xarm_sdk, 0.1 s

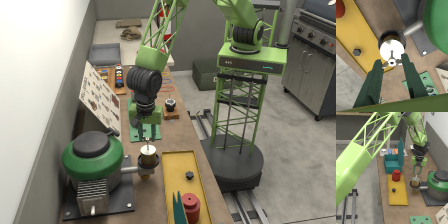R 902 -232 204, 0 0 -100, 22 -98 0, 35. Base. Camera 1629 121 842, -79 -29 -54, -35 94 0
arm.set_servo_cartesian([902.2, -231.8, 204.0, 179.9, 0.0, 12.7])
arm.set_gripper_position(283)
base.move(0.0, 0.0, 0.0)

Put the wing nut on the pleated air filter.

arm.set_servo_cartesian([901.2, -232.1, 201.0, 179.9, 0.0, 12.6])
arm.set_gripper_position(203)
base.move(-0.1, -0.1, 0.0)
